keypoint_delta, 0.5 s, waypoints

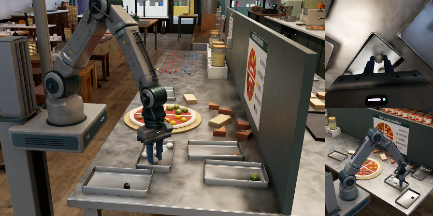R -25 538 990, 1 100 0, -79 1 -61, 26. Base. Camera 564, 0 34 94, 100 0 0

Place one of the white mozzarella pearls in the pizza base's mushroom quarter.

R499453527496501499504501504 B500500500
